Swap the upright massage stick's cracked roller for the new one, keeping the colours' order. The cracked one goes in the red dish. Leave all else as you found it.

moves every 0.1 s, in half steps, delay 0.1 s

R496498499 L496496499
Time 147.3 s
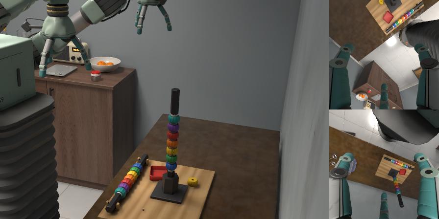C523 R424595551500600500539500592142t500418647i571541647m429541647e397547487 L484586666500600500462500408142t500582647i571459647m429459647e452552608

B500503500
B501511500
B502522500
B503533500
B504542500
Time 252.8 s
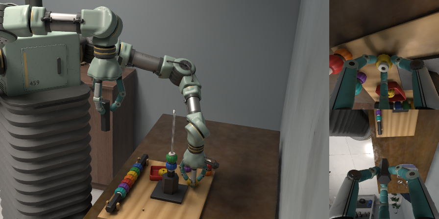C523 R460617530500600500567500426021t500481646i517509646m484509647e389561531 L535724611500599516495516401038t500526647i524486646m476486646e519628659

L498488500m503503499
L498480500
L498466500
L496454501
L496428501500506500500
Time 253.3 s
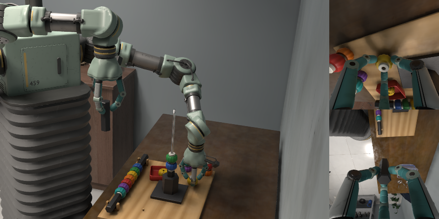C523 R460617530500600500567500426021t500481646i517509646m484509647e389561531 L535722611500599516495516401038t500526647i523486647m476487646e519627660

L496404501500514500500
L496384501500524500500i496503499m504501499
L496374501500532500500
L496368501500538500500
L496366501500542500500
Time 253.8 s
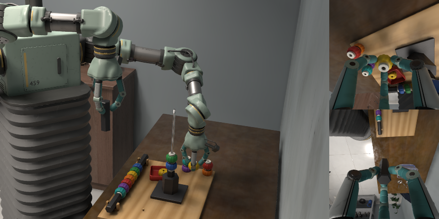C523 R460617530500600500567500426021t500481646i517509646m484509647e389561531 L535703611503599515484515403038t500526647i523486647m476486646e520617666

L496366501500546500500
L496368503502548500500
L496368503502552500500
L494368501502554500500
L496366501500556500500
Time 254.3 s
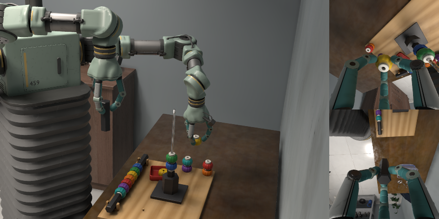C523 R460617530500600500567500426021t500481646i517509646m484509647e389561531 L535676611508599514453516413038t500526647i523486647m476486646e520604672

Rt500509497i491493496 L496366501500556500500
L496366503500554500500
L494368501502554500500e490438502
L487374496502550500500e489434496
L477382488502548500500e490438488
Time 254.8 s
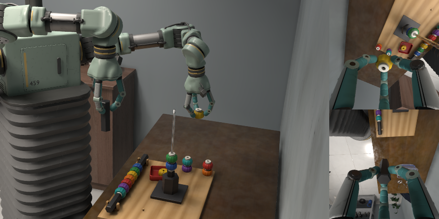C523 R460617530500600500567500426021t500481647i517509646m485509647e389561531 L535648611513599509423515439038t500526647i523486647m476486646e518593676

L459406475500542500500
L440432462500538500500
L419462447500534500500
L408484437500532500500
L410500439500526500500
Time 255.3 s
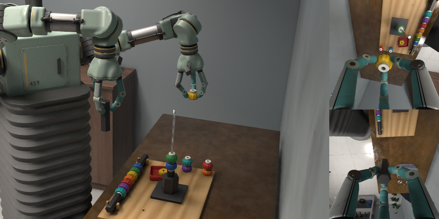C523 R460617530500600500567500426021t500481647i517509646m485509647e389561531 L526630605515599505408516465038t500526647i523486647m476486646e516582672

L422510449500520500500
L445518467500514500500
L466524482
L484520493500504502500
hold
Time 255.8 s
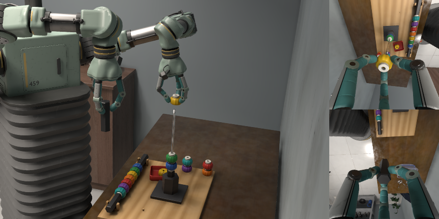C523 R460617530500600500567500426021t500481647i517509646m485509647e389561531 L512633595516599503404516479038t500526647i523486647m476486646e517581662

L496502501
Rt500510495i490495495m510492494
hold
hold
L496504501
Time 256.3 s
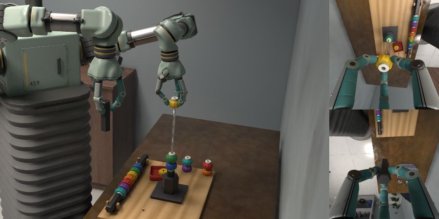C523 R460617530500600500567500426021t500481646i517509646m485509647e389561531 L512634595515599503403515480038t500526647i523486647m476486646e517582661

L498512500
L498518500
L498522500
L496528501
L496534501
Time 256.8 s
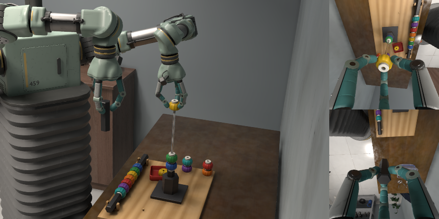C523 R460617530500600500567500426021t500481646i517509646m485509647e389561531 L512637594515599503403515480038t500526647i523486647m476486646e518584661

L496538501
L496540501
L496540501
L496542501
L496542501
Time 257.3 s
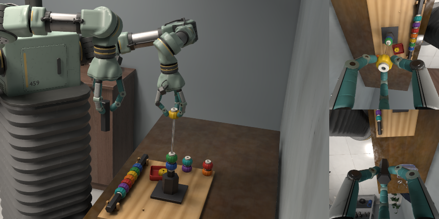C523 R460617530500600500567500426021t500481646i517509646m485509647e389561531 L512645594515599503403515480038t500526647i523486647m476486646e519588661

L496542501499500496500m503503499
L494542501503502483500
L492540499505500471500
L487540498507502460500
L486540499509500458500
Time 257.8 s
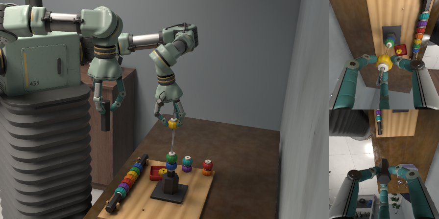C523 R460617530500600500567500426021t500481646i517509646m485509647e389561531 L512655595522597505405523480038t500526647i523486647m476487646e520592658

L487548498506502464500
L492560499506500475500
L496574501
L496582503501500494500
L496580503
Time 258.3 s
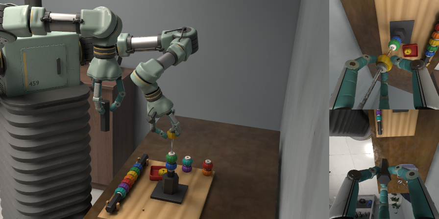C523 R460617530500600500567500426021t500481646i517509646m485509647e389561531 L511667594544590509412545482039t500525647i523486647m475486647e520594647

L496570503
L498552500
L498534500t500498499i496503498m504502498
Lt500499500i499501500m501501500
Lt500501500i501500500m499500500
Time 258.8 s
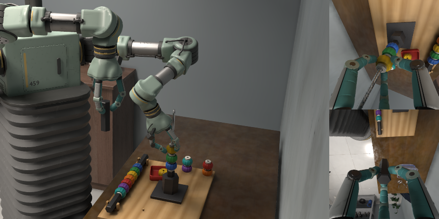C523 R460617530500600500567500426021t500481646i517509646m485509647e389561531 L511681594544589509413545482039t500525646i523486647m475485647e520602644

Lt500502500i502499500m498499500
Lt500504500i503498500m497499500
L496498501t500505500i504498500m496498500
Lt500510500i507496500m493496500
Lt500508500i506497499m496498500
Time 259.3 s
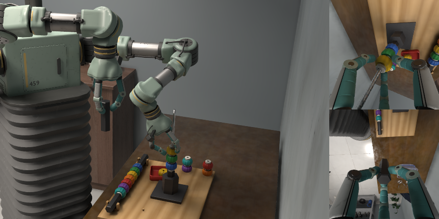C523 R460617530500600500567500426021t500481646i517509646m485509647e389561531 L511682594544589509413545482046t500529647i527484647m472484647e520603644

hold
Li502500499
hold
hold
L498480500
L498462500
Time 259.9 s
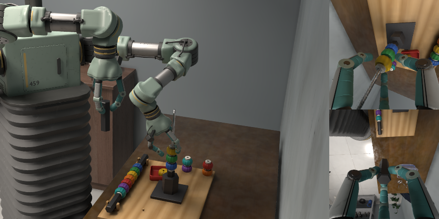C523 R460617530500600500567500426021t500481646i517509646m485509647e389561531 L511682594544589509413545482059t500537647i532481646m468482647e520603644

L498436500
L498416500
Ri490494495m509491495 L498402502
L498396502
L498394502499500506500
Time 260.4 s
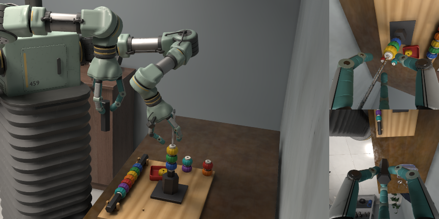C523 R460617530500600500567500426021t500481646i517509646m484508647e389561531 L511667594545589508413545482059t500537647i532481646m468482647e520595646

L498392500499500514500
L500392502496500523500
L502392502495500527500
L502394502495500527500
L502398502495500527500t500498500i498501500m502501499
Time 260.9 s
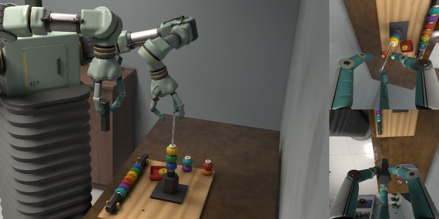C523 R460617530500600500567500426021t500481646i517509646m484508647e389561531 L511645594532594506407533481059t500537647i532481646m468482647e518584655

L501420508497500519500t500496499i496502499m505503498
L501448516498498511500t500498500i498501500m502501500
L504488534t500497499i497502499m504502499
Rt500510496i490493495m510493494 L509520551t500501501i500500501m499499501
L515550574500498502500
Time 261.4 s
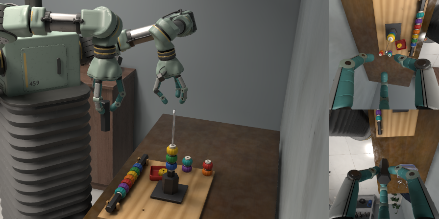C523 R460617530500600500567500426021t500481646i517509646m484508647e389561531 L512634598522597504405522480051t500534646i529483646m471484646e517580662

L520566590500496502500
L525576597
L529578596500494502500
L540580588498494502500
L551582580498494502500
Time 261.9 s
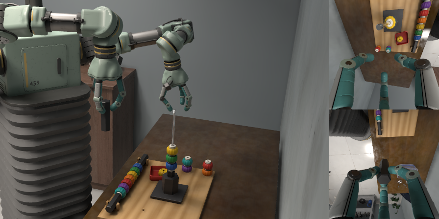C523 R460617530500600500567500426021t500481646i517509646m484508646e389561531 L518649616520598505405521477054t500535647i530483647m470483647e516591681

L565584568500494502500
L577584555500494502500
L589582541500494502500
L593582532498494502500
L590588525498494502500
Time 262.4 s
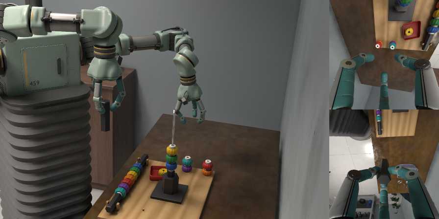C523 R460617530500600500567500426021t500481646i517509646m484508646e389561531 L534667628518598505405518473054t500535647i530483647m470483647e513603695

L581596520498494502500
L566604515
L551610511498496500500
L532614509498496500500
L519610507
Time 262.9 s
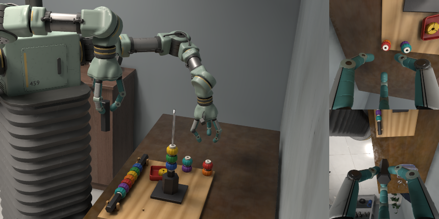C523 R460617530500600500567500426021t500481646i517509646m484508646e389561531 L549689632515599505406516470054t500535647i530483647m470483647e514606692

L507590503
L500564502500498500500
L496534501
hold
hold
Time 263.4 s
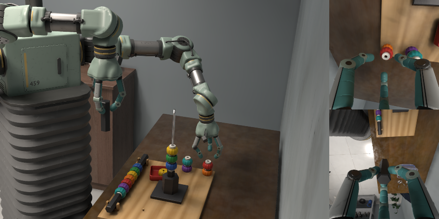C523 R460617530500600500567500426021t500481646i517509646m484508646e389561531 L551705633515599505406516468054t500535647i530483647m470483647e516611685

hold
L498496500
hold
L498506500
L496520499498498498500e507500481
L496538499498496498500e506508477
L496550501
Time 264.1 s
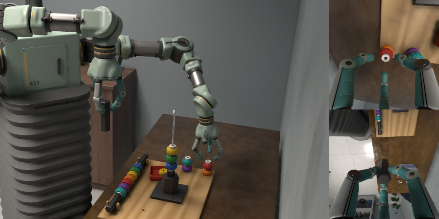C523 R460617530500600500567500426021t500481646i517509646m484508646e389561531 L551708632515599505407516468054t500535647i530483647m470483647e517611684

L496558501
L496562501
Rm509493496 L496558501
L496552501
L498536500
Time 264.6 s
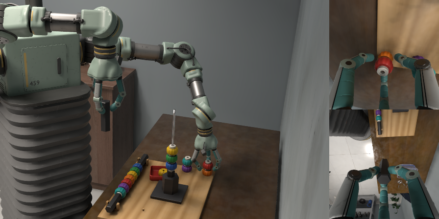C523 R460617530500600500567500426021t500481646i517509646m484508647e389561531 L551720632515599505407516466054t500535647i530483647m470483647e518615679

L498520500
hold
hold
Lt500494500i495503500m505503500
hold
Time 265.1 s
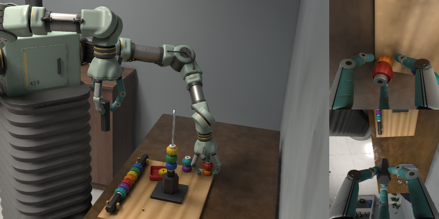C523 R460617530500600500567500426021t500481646i517509646m484508647e389561531 L551725632515599505407516466054t500535647i530483647m470483647e518618676

Lt500494500i495503500
Lt500494500i495503500m505503500
Lt500494500i495503500m505503500
Lt500494500i495503500m500500499
Lt500498499i498501499m503502499
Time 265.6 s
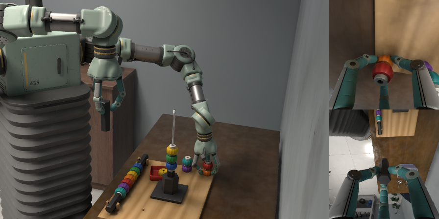C523 R460617530500600500567500426021t500481646i517509646m484508647e389561531 L551724632515599505407516466039t500527647i523487647m475486647e518618676

Lt500496498i495503498m506504498
Lm507504498
hold
Lm505503498
hold
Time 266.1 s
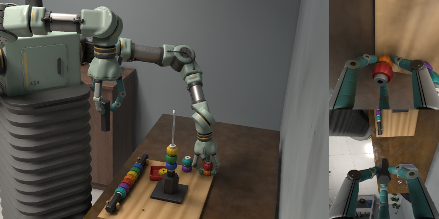C523 R460617530500600500567500426021t500481646i517509646m484508647e389561531 L551725632515599505407516466038t500526647i523487647m476486647e518618676

hold
L496488501
L496478501
L496466503
L496452501
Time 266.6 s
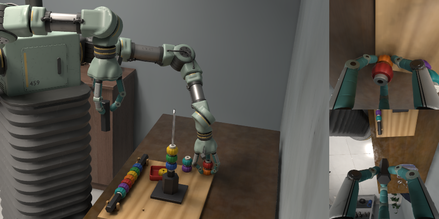C523 R460617530500600500567500426021t500481646i517509646m484508647e389561531 L551723632515599505407516466038t500526647i523487647m476486647e518618677

L496428503
L498402500500502500500
L498382500
L496370501502504500500
L494366501502504500500
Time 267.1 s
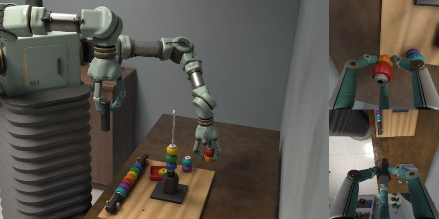C523 R460617530500600500567500426021t500481646i517509646m484508647e389561531 L551706632515599504407516467038t500526647i523487647m476486647e517612684

L490366500502504500500
L481368497500504500500
L466370494500506502500
L448378491500506500500
L431386488500506500500
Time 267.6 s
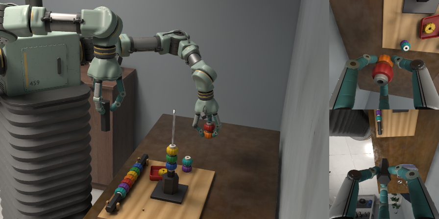C523 R460617530500600500567500426021t500481646i517509646m484508647e389561531 L548678632515599504406516471038t500526647i523487647m476486647e513606693

L412400483502506500500
L403408479
L399416469502506502500e507470481
L401418459500506502500e512460467
L411418445500506502500
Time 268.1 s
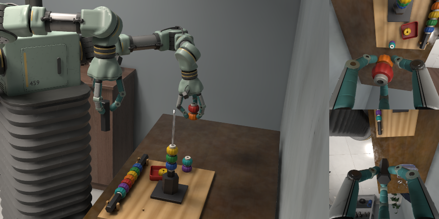C523 R460617530500600500567500426021t500481646i517509646m484508647e389561531 L530658627516599504405516475038t500526647i523487647m476486647e512603696

L423418431i494502498
L439418418500504500500
L451420407500504500500
L462422401500504500500
L468428400500504500500
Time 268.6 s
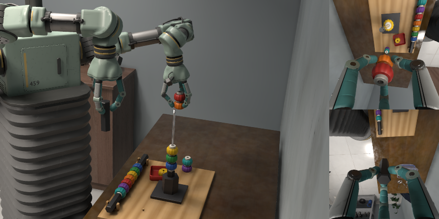C523 R460617530500600500567500426021t500481646i517509646m484508647e389561531 L516642611516599503404516478038t500526647i522487647m476486647e516591681

L474440413
L479456431
L484482456500502500500
L490504475
hold
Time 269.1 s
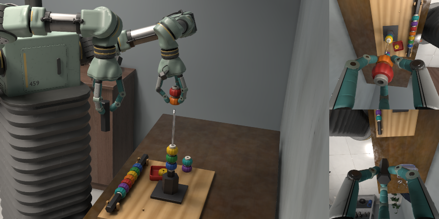C523 R460617530500600500567500426021t500481646i517509646m484508647e389561531 L512633595516599503403516480038t500526647i522487647m476486647e517581663

L497506496
hold
L496498501
hold
hold
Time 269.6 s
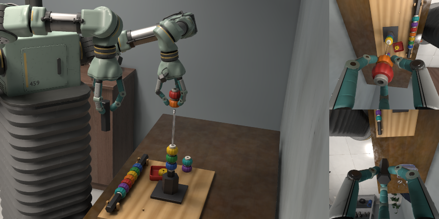C523 R460617530500600500567500426021t500481646i517509646m484508647e389561531 L512634594516599503403516480038t500526647i522487647m476486647e517581661

hold
hold
L496498503
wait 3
L498504500
L498512500
L498518500
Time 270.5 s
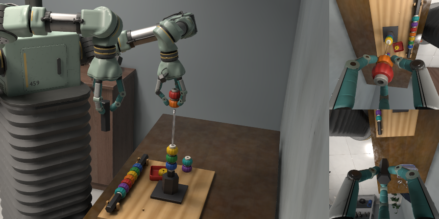C523 R460617530500600500567500426021t500481646i517509646m484508647e389561531 L512635595516599503403516480038t500526647i522487647m476486647e517581661

L498522500
L498526500i495503498
L496532501
L496538501
L496540501
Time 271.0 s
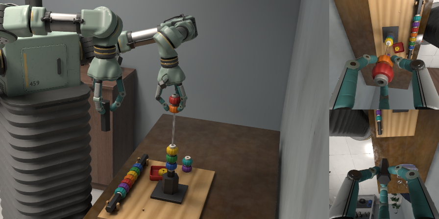C523 R460617530500600500567500426021t500481646i517509646m484508647e389561531 L512640595516599503403516480038t500526647i522487647m476486647e518584661

L496542501
L496542501
L496542501
L496542501500500498500
L494540501501500486500
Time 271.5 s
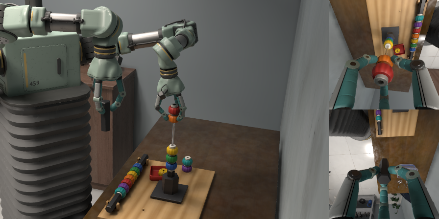C523 R460617530500600500567500426021t500481646i517509646m484508647e389561531 L512650594516599503403516480037t500526647i522487647m476486647e519589661

Ri490494495m510493494 L490542502505500473500
L488540500509500462500
L486542499509500458500
L487550498508500464500
L492558499504500475500
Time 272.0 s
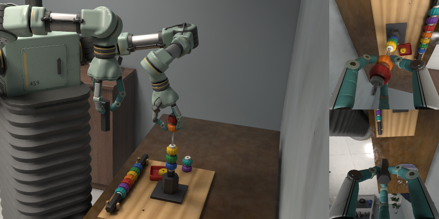C523 R460617530500600500567500426021t500481646i517509646m484508647e389561531 L511659595534594507408534481038t500526647i523486647m476485647e520591653

L494564503503500485500
L496562503
L496548503
L496534503t500497499i496504498m504503499
Lt500499500i499501500m501501500
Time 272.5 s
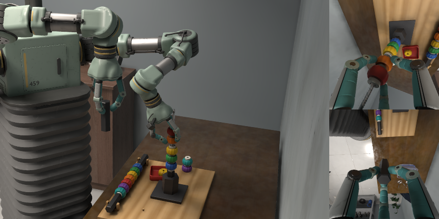C523 R460617530500600500567500426021t500481646i517509646m484508646e389561531 L511671594544589509413545482038t500525646i523486647m475485647e520596645

Lt500501500i501500500m499500500
L498500500t500503500i501499500m498499500
Lt500504500i502499500m497499500
Lt500505500i503498500m496498500
Lt500509500i507496499m493497499
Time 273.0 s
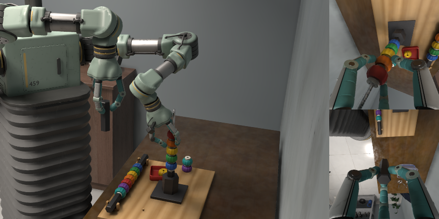C523 R460617530500600500567500426021t500481646i517509646m484508646e389561531 L511674595544589509413545482043t500528646i525484647m473483647e520598645

Li506497499m496498499
hold
Lm499500500
Li501500500
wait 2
L496480501
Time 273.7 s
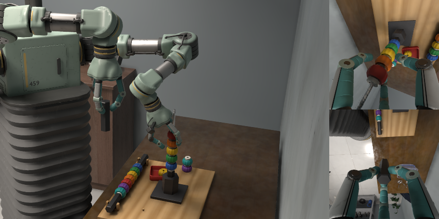C523 R460617530500600500567500426021t500481646i517509646m484508646e389561531 L511674594544589509413545482058t500537646i532481647m468481647e520597645

L498462500
L498434500
L498414502498500502500
L498398502497500507500
L500392502497500515500
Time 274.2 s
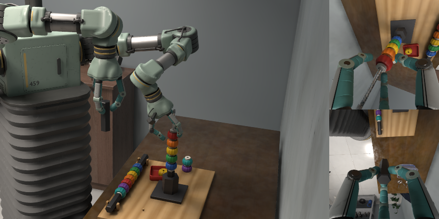C523 R460617530500600500567500426021t500481646i517509646m484508646e389561531 L511663595544589509412545482058t500537646i532481647m468481647e519592647

L500390502496500521500
Rt500511495m509493495 L502390502495500527500
L502392502495500529500
L502398502495500527500
L501420508495500519500t500497499i496503499m505503499
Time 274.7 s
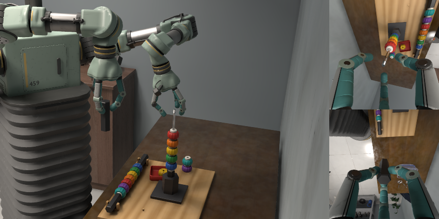C523 R460617530500600500567500426021t500481646i517509646m484509647e389561531 L512641595528596506406529481058t500537646i532481647m468481647e518582657

L503450516498502511500t500498500i498501500m502501500
L510494531501504504500t500497500i496503499m504503499
L516530546500506502500t500500501i500500501m499500501
L523562563500508500500m499500500
L528580576500512502500
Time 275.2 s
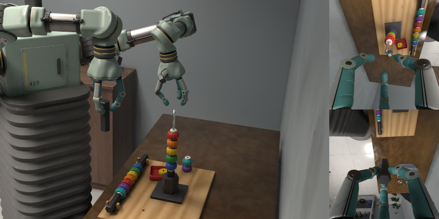C523 R460617530500600500567500426021t500481646i517509646m484509647e389561531 L514637600521598504404522483052t500535647i529483646m471483646e517581665

L529590584500514502500
L530592586500516502500
L530592586498518502500
L530594586498520502500
L532594586501520504500
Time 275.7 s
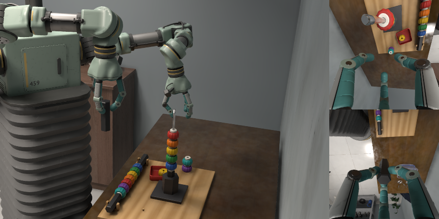C523 R460617530500600500567500426021t500481646i517509646m484509647e389561531 L521656617520598501402520494054t500535647i530483647m470483646e516595685

L529596582501520504500
L528602576501520504500
L524608569500518502500
L520614557500518502500
L514618544500516502500
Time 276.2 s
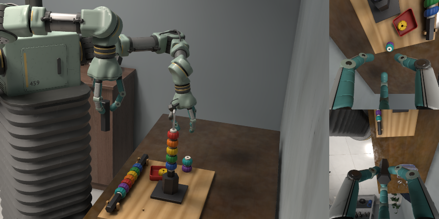C523 R460617530500600500567500426021t500481646i517509646m484509647e389561531 L527679633517599499402517508054t500535647i530483647m470483646e509608702

L510618531500514502500
L504612522500510502500
L500590512500508500500
L497566507
L496536503
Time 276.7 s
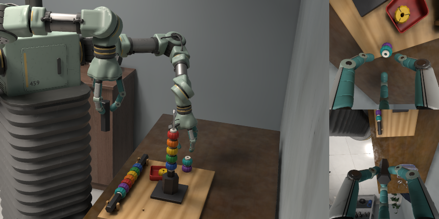C523 R460617530500600500567500426021t500481646i517509646m484509647e389561531 L530702639515599498403515516054t500535647i530483647m470483646e509610702

hold
hold
L498496500
hold
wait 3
L498496498
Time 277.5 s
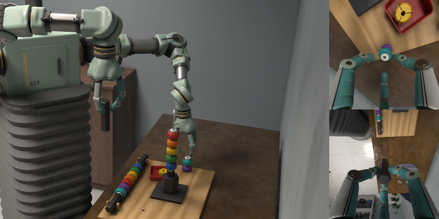C523 R460617530500600500567500426021t500481646i517509646m484509647e389561531 L530706639515599498403516517054t500535647i530483647m470483646e510611700

hold
L498496498
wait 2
L498512500498498500500
L498528500
L498546500e511512472
L498554500500498500500e514516467
